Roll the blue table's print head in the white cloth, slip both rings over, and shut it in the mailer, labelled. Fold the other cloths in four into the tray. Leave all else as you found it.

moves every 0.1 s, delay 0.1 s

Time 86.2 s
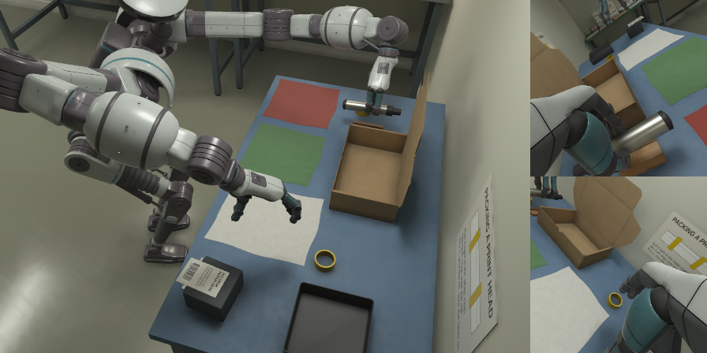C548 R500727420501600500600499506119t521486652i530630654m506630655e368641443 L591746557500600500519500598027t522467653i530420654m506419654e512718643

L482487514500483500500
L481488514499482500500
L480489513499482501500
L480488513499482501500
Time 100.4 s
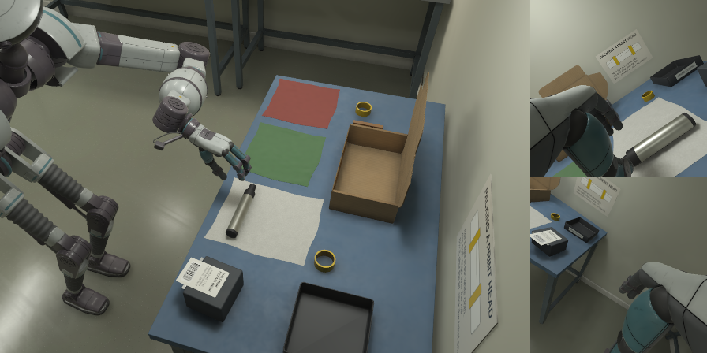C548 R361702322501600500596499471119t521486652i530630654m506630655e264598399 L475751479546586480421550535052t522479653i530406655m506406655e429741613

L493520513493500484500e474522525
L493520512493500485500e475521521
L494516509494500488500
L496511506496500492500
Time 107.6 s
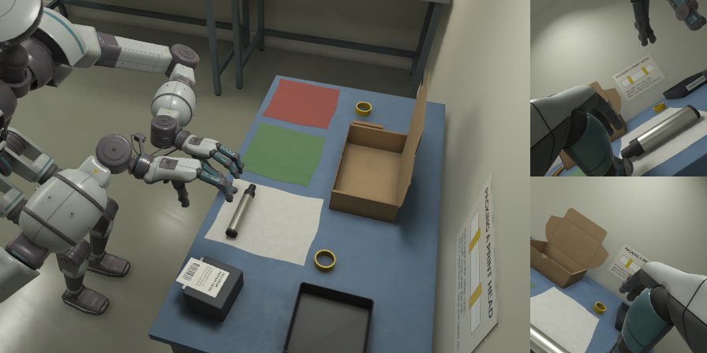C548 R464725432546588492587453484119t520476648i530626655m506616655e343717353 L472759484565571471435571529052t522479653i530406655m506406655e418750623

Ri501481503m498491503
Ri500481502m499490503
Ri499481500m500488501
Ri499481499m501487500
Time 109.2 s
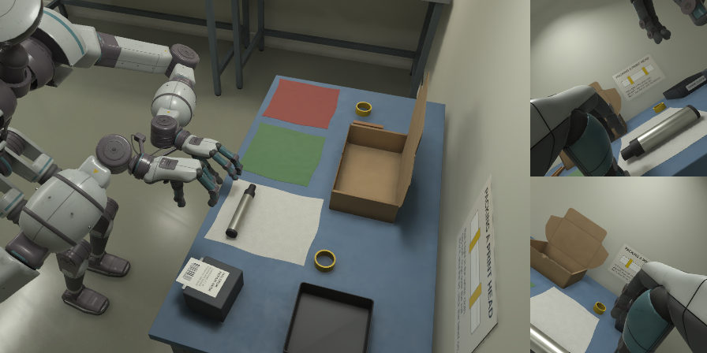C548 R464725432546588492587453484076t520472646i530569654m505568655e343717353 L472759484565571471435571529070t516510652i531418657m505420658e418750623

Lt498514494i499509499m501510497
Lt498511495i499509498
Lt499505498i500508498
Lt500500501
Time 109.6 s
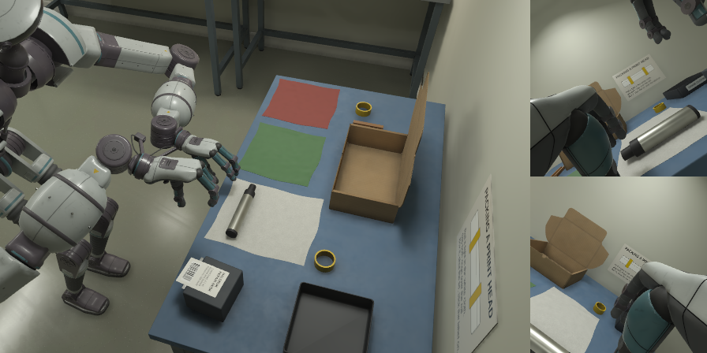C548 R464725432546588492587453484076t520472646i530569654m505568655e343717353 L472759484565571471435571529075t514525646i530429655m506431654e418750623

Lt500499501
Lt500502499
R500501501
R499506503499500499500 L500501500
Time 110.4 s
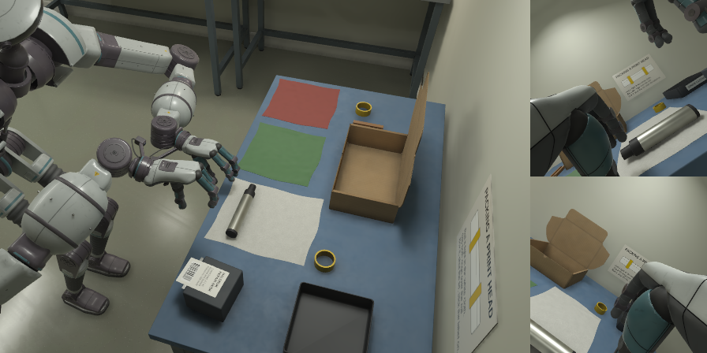C548 R463732435551586491584448485076t520472646i530569654m505568655e342723354 L472760484565571471435571529075t513527645i530432654m506431654e418751623

R495547520498500489500e493538510 L501507500
R495546520498500488500e492539512 L501507500
R496545518498500489500e491539513 L501507500
R497542515499500491500e491534512 L501508499
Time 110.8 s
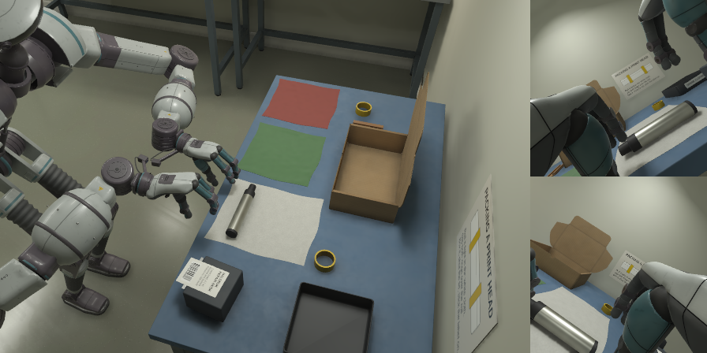C548 R462750442564576489575435487076t520472646i530569654m505568655e339739358 L473762484564571471435571529075t513527645i530432654m506431654e417752623

R499538511499500493500e493527511 L501508499
R501531505 L502509499
R502525502 L503509499
R502517500 L502507499
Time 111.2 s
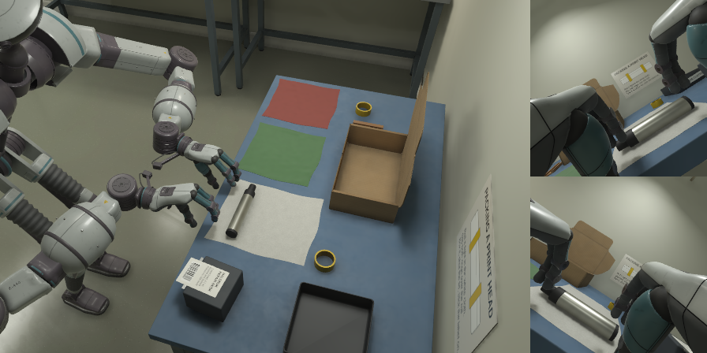C548 R462763446569571488570429488076t520472646i530569654m505568655e336747362 L473766484564571471435571529075t513527645i530432654m506431654e416753623

R501512499 L502505500
R501506499
hold
hold
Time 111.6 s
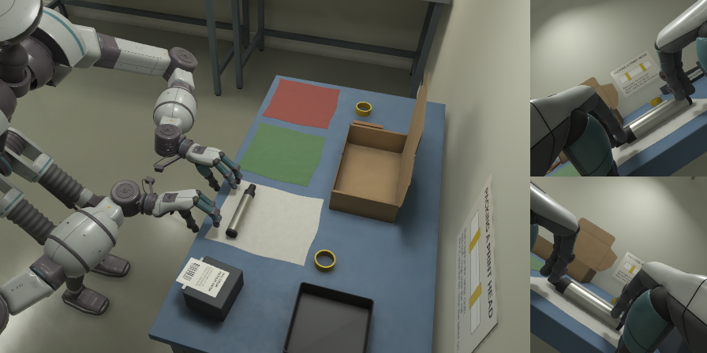C548 R462768445569571488570429488076t520472646i530569654m505568655e336749362 L474767484565571471435571529075t513527645i530432654m506431654e416754623

hold
R500500500 L500501500
R500502499 L500502500
R500504499 L500503499
R500506499 L501504499
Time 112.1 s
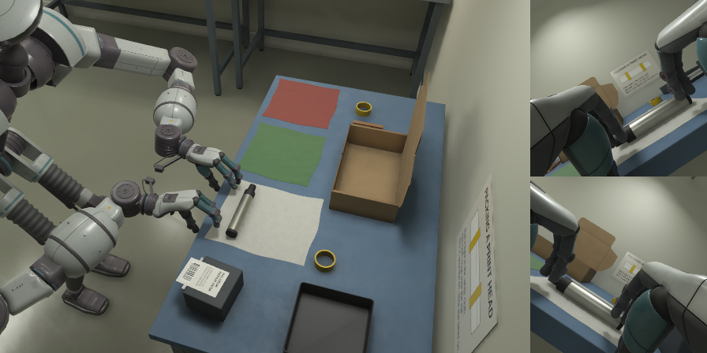C548 R462768445569571488570430488076t520472646i530569654m505568655e335749362 L474768484565571471435571529075t513527645i530432654m506431654e416754623

R500508499 L501506499
R500509499 L501506500
R500509499 L501506499e501501499
R501509499e499501499 L501506499e501501499
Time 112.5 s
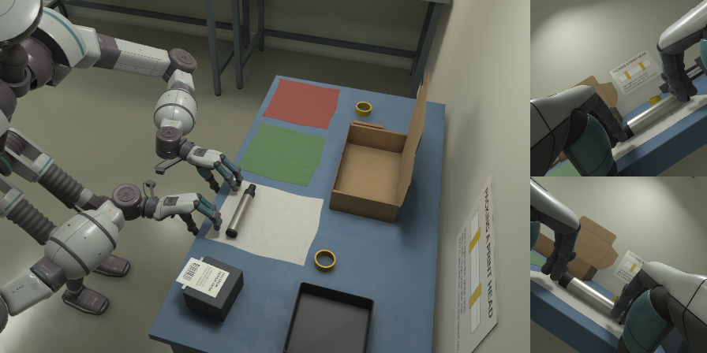C548 R462772445569571488570429488076t520472646i530569654m505568655e334750363 L474770483565571471435571529075t513527645i530432654m506431654e415755623

R501508499 L501506499e500501499
R501506498 L501505500e499502499
R499506499 L501504500e500501499
R499505500 L501504500
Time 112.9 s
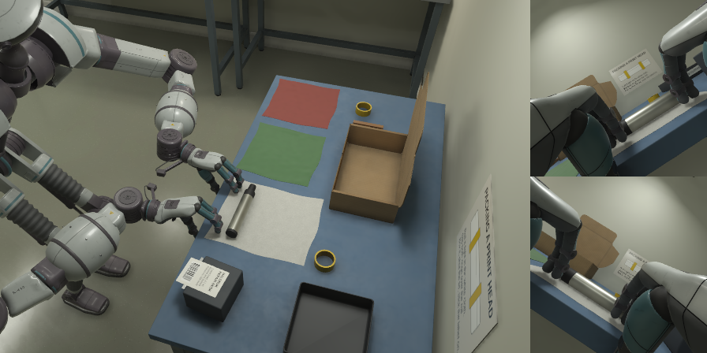C548 R462775444569571488570430488076t520472646i530569654m505568655e334751363 L475772483565571471435571529075t513527645i530432654m506431654e415755622

R500502500
hold
hold
R501501500 L500502500
L500503500
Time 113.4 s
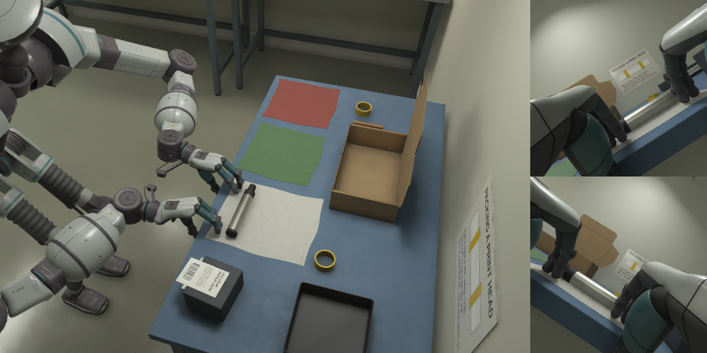C548 R462775444570571488570429488076t520472646i530569654m505569655e334751363 L475773483565571471435571529075t513527645i530432654m506431654e415756622

hold
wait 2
R500501500 L500502500
R499501500 L499502500500500500500
R498501501500500499500 L498502500500500499500
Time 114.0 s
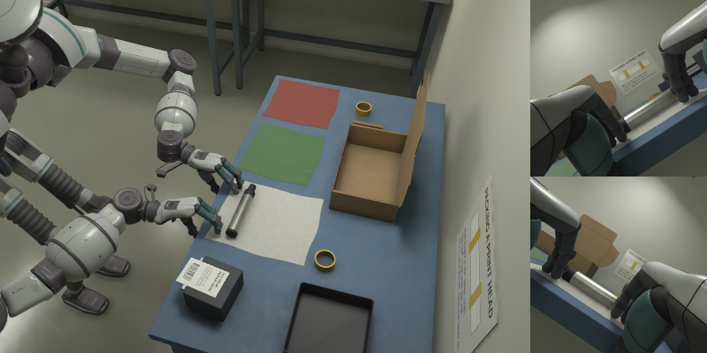C548 R462775444570571488570429488076t520472646i530569654m505569655e334751363 L475773483565570471436571529076t513527645i530432654m506430655e415756622

R497501501 L497502501
R496501501500500499500 L496502501
R496500501500500499500 L495501502499500499500
R495501502500500498500 L494502502
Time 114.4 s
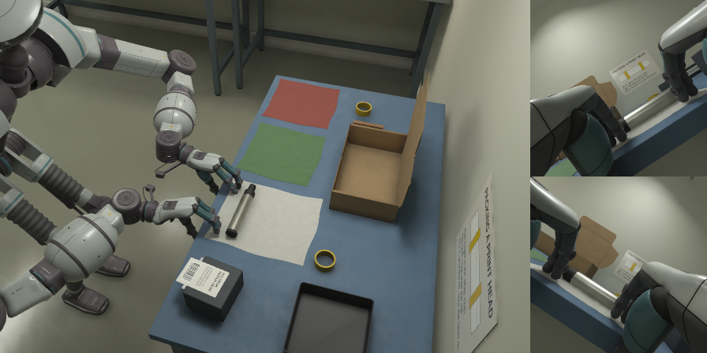C548 R461775445571570487569428488076t520472646i530569654m505570655e333752363 L473773483566569471437572528077t513527645i530431655m506429655e414757623

R494501502500500498500 L493502502499500498500
R493501502500500498500 L493502502
R493500502500500498500 L492501502499500498500
R494501502500500498500 L492501502
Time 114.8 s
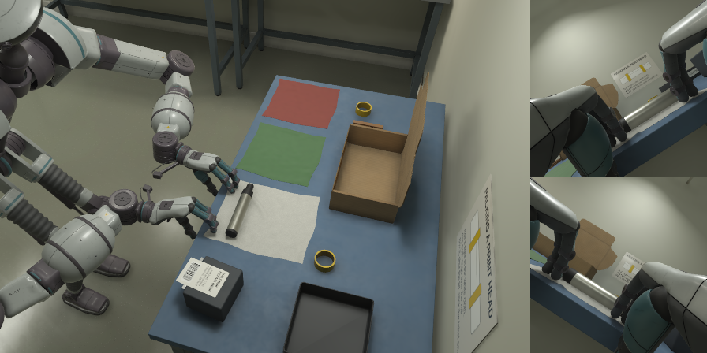C548 R458775446573568487566426488076t520472646i530569654m505569655e331753363 L471773484568567470439574527077t513527645i530431655m506429655e412758624

R494501502499500498500 L492502502499500498500e497501502
R493501502 L493502502
R493500502500500498500 L493501502499500498500
R493501502500500498500e497500499 L493501503
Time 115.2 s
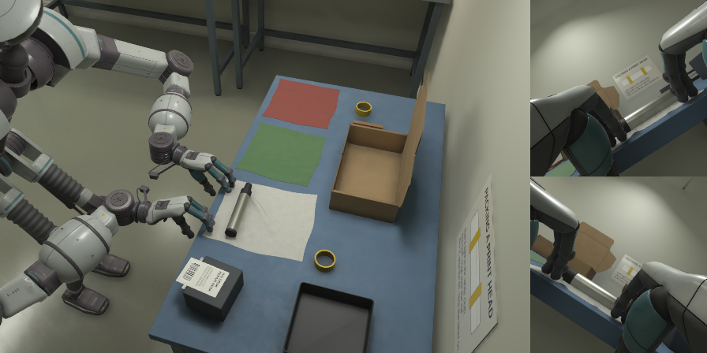C548 R456775446574566487565425489076t520472646i530569654m505569655e329754363 L468774485569565469441576527077t513527645i530431655m506430655e411758625

R494501502500500498500 L492501503499500498500
R494501502500500498500 L493501502
R494500502500500498500 L493502502499500498500
R494501502499500498500 L494501502
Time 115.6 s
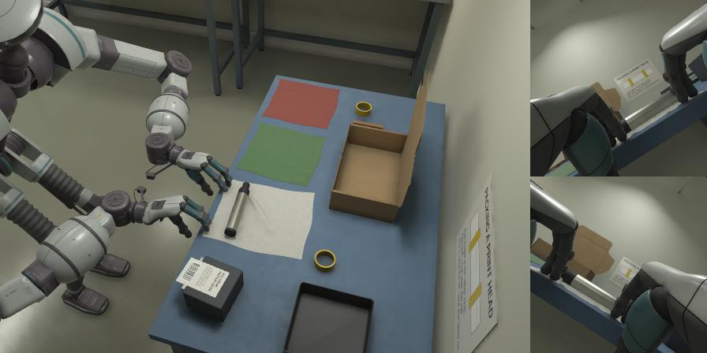C548 R453775447576563487562423489076t520472646i530569654m505569655e327755363 L465774486571563468443578526077t513527645i530431655m506430655e409760626

R495501502 L494501502
R496501501500500499500 L495501502500499499500
R496500501500500499500 L496501501
L497501500499500499500
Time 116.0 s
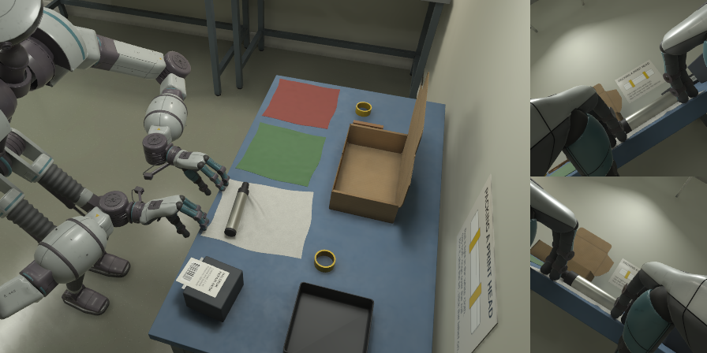C548 R451775448577562487561422489076t520472646i530569654m505569655e326755363 L463774487572562468444579525077t513527645i530431655m506429655e408761626

R498500501 L498501500
hold
hold
hold
R501498499 L500497500
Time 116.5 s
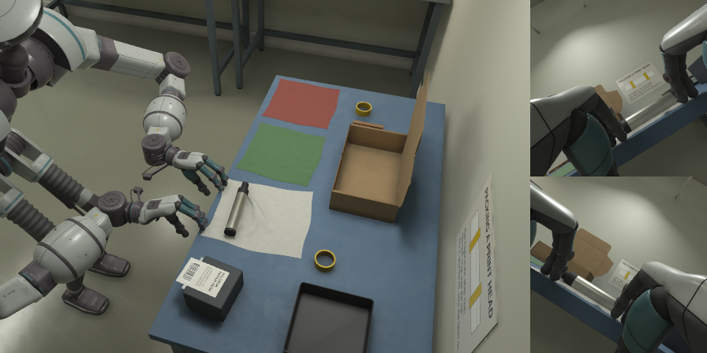C548 R451775448578562486561421489076t520472646i530569654m505569655e326755363 L463774487572561468444579525077t513527645i530431655m506429655e407761627

R502495499 L501494500
R504491499 L504490499e506493499
R507490498 L506488498
R513493496500500501500 L510490497501500501500
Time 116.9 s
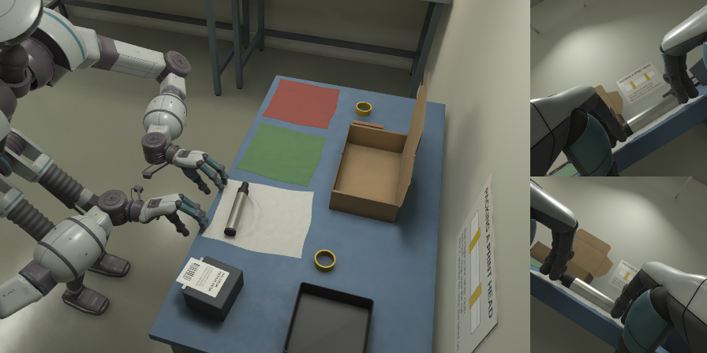C548 R452772448578562486561421489076t520472646i530569654m505568655e327754363 L464770486572561468444579524075t513527645i530432654m506431654e409759626

R518498494500500502500e511494499 L512496496501500503500
R518500495501500502500 L513499496501500502500
R515502496501500502500 L511502497501500502500
R509504498 L506506498
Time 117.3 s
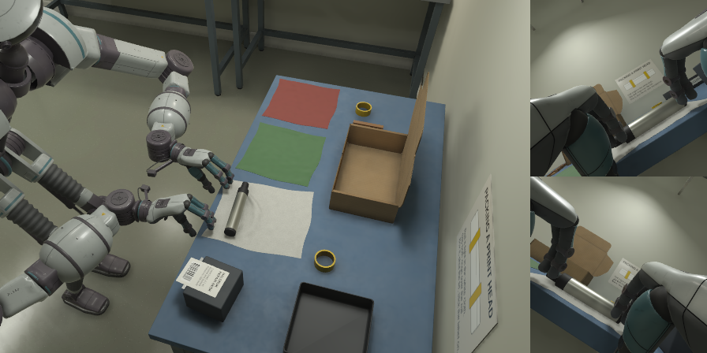C548 R459772445576564487563423489076t520472646i530569654m505568655e331753363 L469770485570564469442577526075t513527645i530432654m506431654e411758625

R504506499 L502507499
R501508499 L500509500t500499500
R500508500 L500509501
R500506500 L500507500t500499501
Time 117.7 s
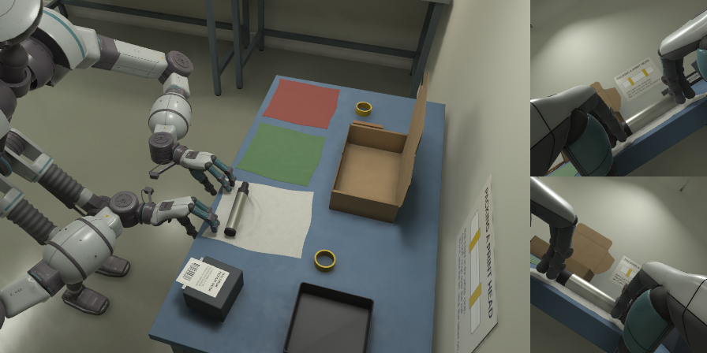C548 R460775445576564487563423489076t520472646i530569654m505568655e330754364 L469773485570564469441577526074t514526645i530432654m506431654e410759625

R499505500 L500505500t500498501
L500504500t500499501e502499500
R501503500 Lt500502499
hold
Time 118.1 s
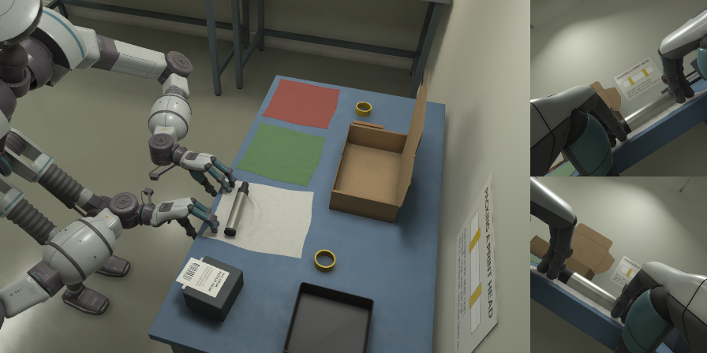C548 R460775445576564487563423489077t520472646i530569654m505570656e330755364 L469774485571564469442577526075t514525647i530431655m506429655e411759625

Ri500499500 Lt500502499
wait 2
R500503500
R499503500 L500503500
R498503500 L499503500500500500500
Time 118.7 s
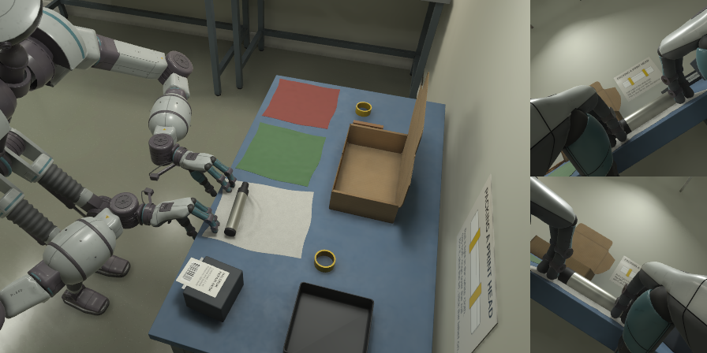C548 R460775445576564487563423489077t520472646i530570655m505571656e330755364 L469774485571564469442577526076t514527646i530431655m506429655e411759625

R496502501 L498503500
R495502501500500500500e498497498 L497503501
R494502502 L496503501m500503499
R495502502 L496503501500500500500
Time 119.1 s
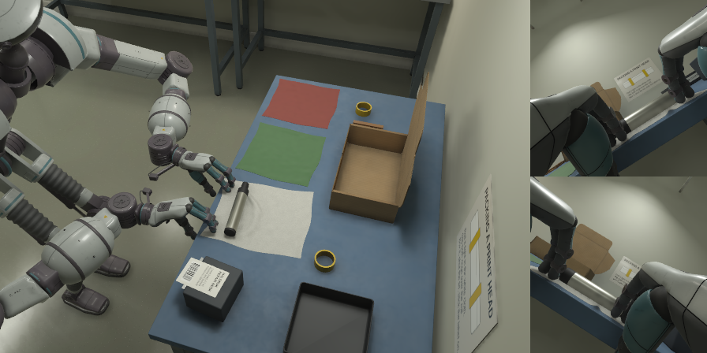C548 R458775446576563487562423489078t520472646i530570655m505571656e329754364 L468774485571563469442578526077t514527646i530430655m506429655e410759625

R494502502500500500500 L496503501
R495502501 L495503501500500500500
R494502501 L495502502
R494502501500500500500 L495502502500500500500
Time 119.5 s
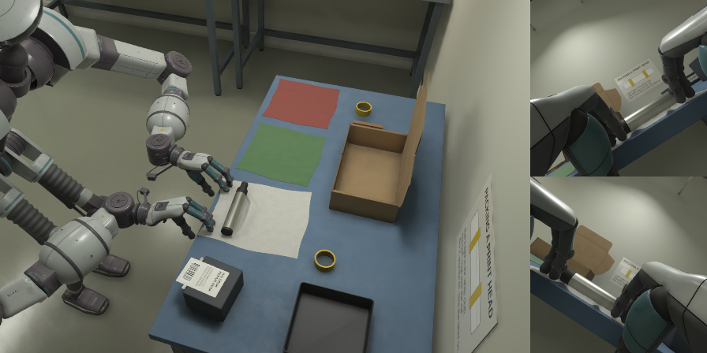C548 R456775446577563487562422489078t520472646i530570655m505571656e328755363 L466774486571563468443578525077t514527646i530430655m506428656e409760626

R494502502 L496503502
R494502502 L496503501
R494502502500500500500 L496503501500500500500
R494502501500500499500 L495502501
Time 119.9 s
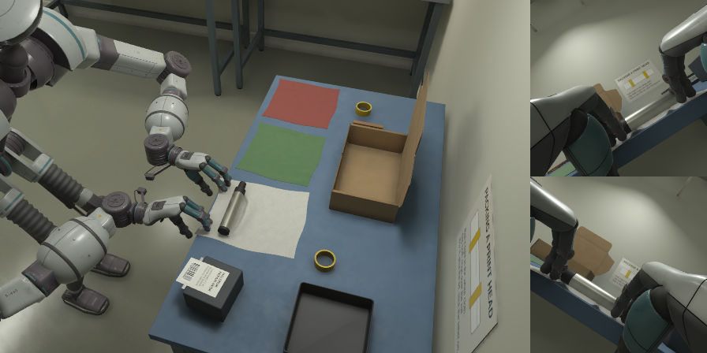C548 R453776447577563487562422489078t520472646i530570655m505571656e327755363 L465774486572562468443578525077t514527646i530430655m506428656e408760626

R494502501 L495502501499500500500
R495502501 L495502501
R495502502 L496502501500500500500
R495502502500500500500 L497502501
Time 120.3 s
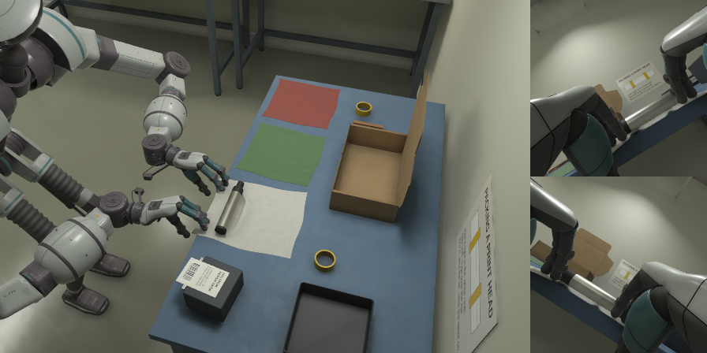C548 R452776448578562487561421490078t520472646i530570655m505571656e325756363 L463774487572561468444579525077t514527646i530430655m506429655e407761627

R496502501 L498503501500500500500
R497502500 L498503501
hold
hold
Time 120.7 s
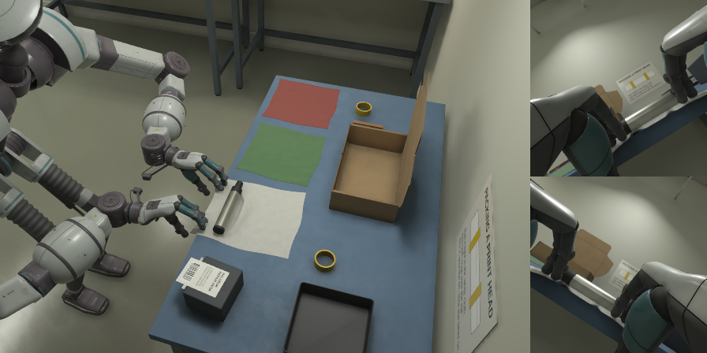C548 R450776448578561487560421490078t520472646i530570655m505571656e325756363 L462774487572561468444579524077t514527646i530430655m506429655e407761627

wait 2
R498502500 L498502501
R497501501 L497502501
R496501501e500498499 L496502501
R497501501e501498499 L496502501
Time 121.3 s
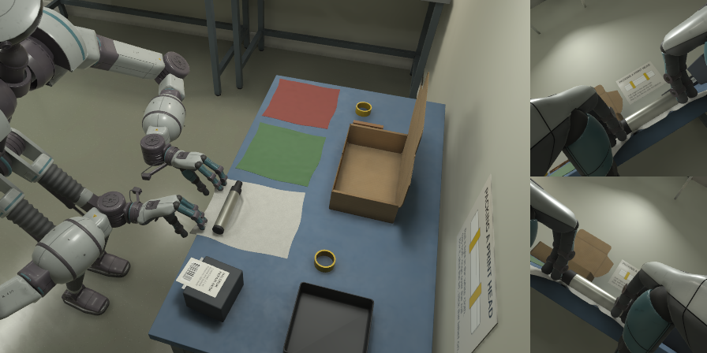C548 R450776449578561487561421490078t520472646i530571655m505571656e324756363 L462774487572561468444579524077t514527646i530430655m506429655e406761627

R498501500
hold
hold
hold
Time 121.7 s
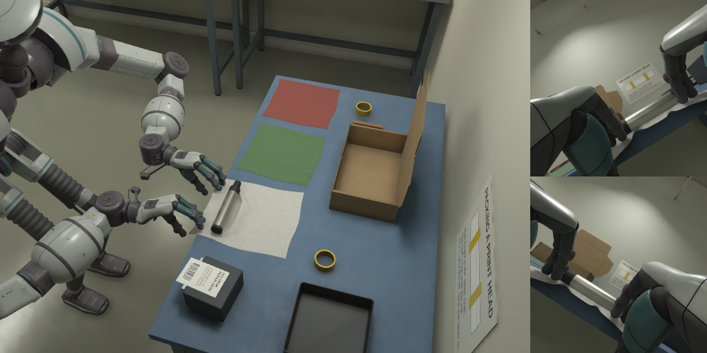C548 R449776449578561487561421490077t520472646i530569655m505571656e325756363 L461774487572561468444579525077t514527646i530430655m506429655e406761627

hold
Lt501491504
Lt503483506
Lt504481506
Lt505471507
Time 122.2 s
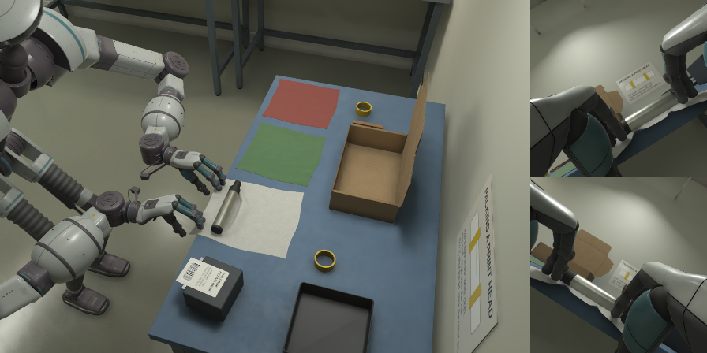C548 R449776449578561487561421490077t520472646i530569655m505571656e324756363 L461774487572561468444579525062t516512651i530430655m506429655e406761627

Lt502475505
Lt502472503
Lt503471500
Lt504472498
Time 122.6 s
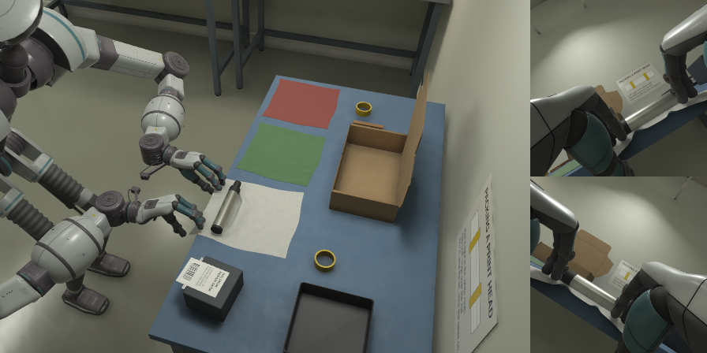C548 R449776449578561487561421490077t520472646i530569655m505571656e324756363 L461774487572561468444579525028t520478656i530430655m506429655e406761627

Lt505472496
Lt505473494
Lt505474492
hold
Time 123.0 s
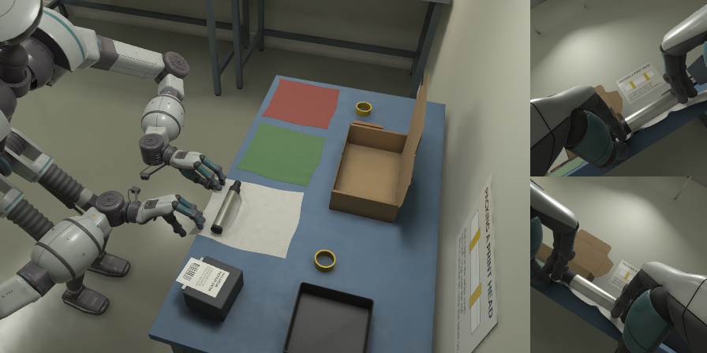C548 R449776449578561487561421490077t520472646i530569655m505571656e324756363 L461774487572561468444579525000t525447651i530428655m506429655e406761627

hold
hold
Rt500503502
Rt501515506 Lt502491496
Rt503517506
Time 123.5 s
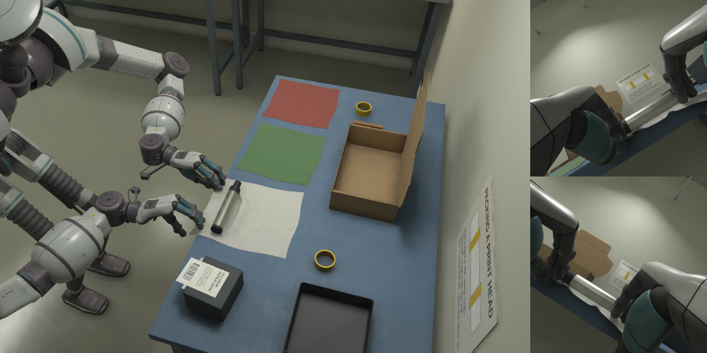C548 R449776449578561487561421490075t520474647i530569655m505571656e324756363 L461774487572561468444579525000t525443650i530426656m506428656e406761627

Rt504529507
Rt504534506
Rt503534503
Rt503534500
